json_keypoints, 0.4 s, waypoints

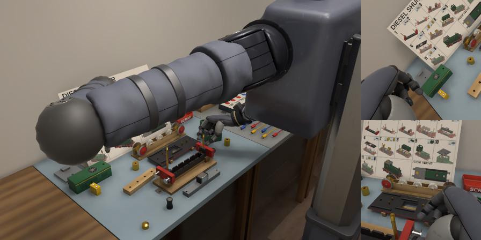R 419 -135 77, 19 60 -77, 98 -8 17, 14, tips 15 26 124, 15 68 126, 6 43 73, -10 40 65, -21 40 59. L 447 288 255, 0 0 -100, -95 33 0, 29, tips 15 -17 125, 15 -78 126, 7 -43 74, -10 -40 66, -22 -39 59. Base. Camera -257 766 774, 58 -66 -48, -75 -66 0
{"right": {"points": [396.8, -207.8, 170.2, 402.5, -133.9, 74.4, 436.2, -136.7, 80.3], "thumb": [14.8, 26.1, 124.4], "index": [14.9, 67.5, 125.8], "middle": [6.2, 43.1, 73.4], "ring": [-9.8, 39.6, 65.2], "little": [-21.3, 40.0, 58.6]}, "left": {"points": [447.1, 288.1, 375.2, 423.6, 295.8, 255.2, 469.8, 279.8, 255.1], "thumb": [15.4, -16.5, 125.0], "index": [15.3, -77.6, 125.9], "middle": [6.7, -43.2, 73.8], "ring": [-9.8, -40.1, 65.9], "little": [-21.6, -39.4, 59.2]}, "base": [0.0, 0.0, 0.000]}

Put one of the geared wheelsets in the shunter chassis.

{"right": {"points": [428.9, -268.3, 315.4, 414.4, -239.8, 198.6, 447.5, -233.7, 200.8], "thumb": [15.1, 26.6, 124.4], "index": [14.7, 67.2, 125.8], "middle": [6.0, 43.3, 73.7], "ring": [-9.8, 39.7, 65.7], "little": [-21.2, 39.5, 59.1]}, "left": {"points": [517.1, 176.8, 310.2, 487.7, 176.3, 190.3, 544.4, 165.4, 190.4], "thumb": [15.5, -10.3, 124.9], "index": [15.4, -83.0, 125.7], "middle": [6.7, -43.2, 73.9], "ring": [-9.8, -40.6, 65.4], "little": [-21.5, -40.0, 58.7]}}
